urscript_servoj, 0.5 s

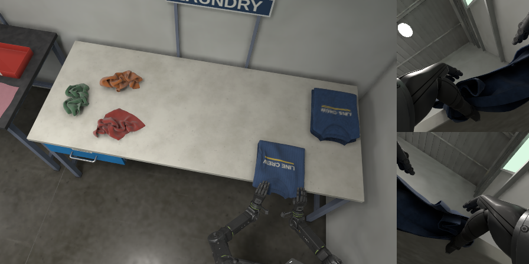R joints 27 24 -59 71 -123 -71 153, 582 -113 804, 96 21 17, -17 -4 99, 81, tips 12 -11 103, 18 89 104, 3 89 105, -11 90 102, -23 85 87. L joints 27 17 -59 68 -124 -71 148, 579 58 805, 96 -20 17, 17 -4 -98, 81, tips 12 10 103, 18 -89 104, 3 -90 105, -11 -90 102, -23 -85 87. Torso joints 594. Base. Camera 0 374 2467, 45 7 -89, 19 -98 2
servoj([0.4684, 0.4246, -1.0244, 1.2339, -2.1437, -1.2468, 2.6740]) # right
rq_move(0) # right
set_thumb([0.012, -0.011, 0.103]) # right
set_index([0.018, 0.089, 0.104]) # right
set_middle([0.003, 0.089, 0.105]) # right
set_ring([-0.011, 0.090, 0.102]) # right
set_little([-0.023, 0.085, 0.087]) # right
servoj([0.4730, 0.2963, -1.0337, 1.1927, -2.1666, -1.2408, 2.5817]) # left
rq_move(0) # left
set_thumb([0.012, 0.010, 0.103]) # left
set_index([0.018, -0.089, 0.104]) # left
set_middle([0.003, -0.090, 0.105]) # left
set_ring([-0.011, -0.090, 0.102]) # left
set_little([-0.023, -0.085, 0.087]) # left
set_torso([0.594])
set_base([0.000, 0.000, 0.0000])

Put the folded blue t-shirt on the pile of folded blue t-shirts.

servoj([0.4205, 0.4773, -1.0160, 1.3629, -2.1236, -1.2167, 2.6079]) # right
set_index([0.018, 0.090, 0.104]) # right
set_middle([0.003, 0.090, 0.105]) # right
set_little([-0.023, 0.088, 0.086]) # right
servoj([0.4272, 0.3431, -1.0297, 1.3172, -2.1525, -1.2093, 2.5142]) # left
set_little([-0.023, -0.088, 0.085]) # left
set_base([0.000, 0.000, -0.0002])
